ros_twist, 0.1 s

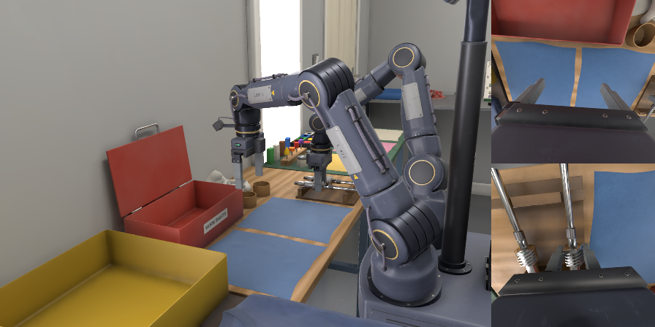R 403 -287 46, 0 0 -100, -1 100 0, 37. L 494 52 169, 0 0 -100, 0 -100 0, 110. Camera -61 1112 560, 45 -85 -28, -89 -46 -4

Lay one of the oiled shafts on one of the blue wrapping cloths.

right_twist: {linear: {x: 0.003, y: -0.003, z: 0.063}, angular: {x: 0.00, y: 0.00, z: 0.00}}
right_gripper: {position: 0.000}
left_twist: {linear: {x: 0.000, y: -0.001, z: 0.000}, angular: {x: 0.00, y: 0.00, z: 0.00}}
left_gripper: {position: 0.110}
